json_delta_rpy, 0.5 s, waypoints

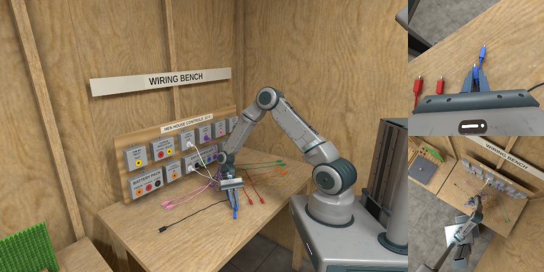R 409 -146 20, -17 54 -82, 96 29 0, 12. Base. Camera 445 765 658, 9 -95 -31, -100 -8 -5

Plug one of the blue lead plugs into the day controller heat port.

{"arm": {"position": {"x": 0.9, "y": 0.2, "z": 1.2}, "rotation": {"roll": 0.2, "pitch": 0.2, "yaw": 0.3}, "grip": 0.00}, "base": {"forward": -0.1, "left": 0.0, "turn_left": 0.0}}
